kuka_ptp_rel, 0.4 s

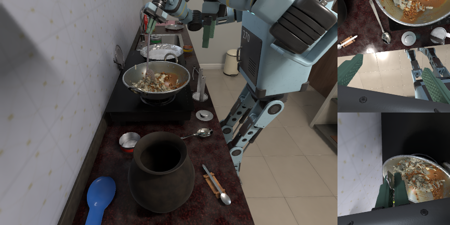R joints 82 16 -41 80 -117 90 -68, 601 -59 1186, 38 48 -79, -79 -28 -55, 5. L joints 123 54 -82 113 -66 109 -136, 361 257 1241, 0 1 -100, -35 -93 -1, 108. Torso joints 510. Base. Camera 520 945 1453, -1 -78 -62, -100 2 -1

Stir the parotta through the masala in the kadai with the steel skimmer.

R: GRIP(0.0)
